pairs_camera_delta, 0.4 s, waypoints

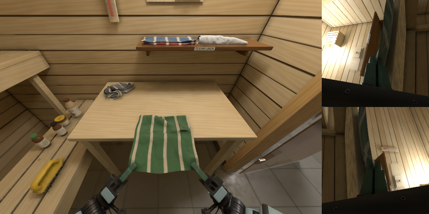R 137 244 449, -66 -72 23, -1 -29 -96, 2. L -115 246 447, 66 -72 22, 0 29 96, 2. Base. Head 0 42. Camera 1262, 0 -74 -67

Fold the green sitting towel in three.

R: position x=-1 y=+2 z=-35 rotation rx=-12.2 ry=-3.1 rz=-6.0 grip=-2 | L: position x=+1 y=+0 z=-37 rotation rx=-12.1 ry=+2.7 rz=+5.8 grip=-2 | base forward=+0 left=+0 turn_left=+0.0 | head pan=-0.1 tilt=+0.0
